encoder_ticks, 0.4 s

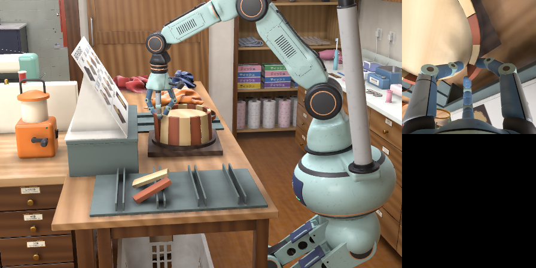R joints 15 22 86 2 61 -43, 504 -143 133, 1 -2 -100, 89 45 0, 30, tips 0 -20 143, 23 9 145, -23 9 145. Torso joints 180. Base. Camera 375 1690 633, -1 -95 -30, -100 1 0
2224,2303,3024,2072,2737,1560,30,0,-20,143,23,9,145,-23,9,145,180,0,0,2048

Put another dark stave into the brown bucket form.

2230,2294,3037,2073,2733,1554,10,0,-21,143,13,7,141,-15,6,141,180,0,0,2048
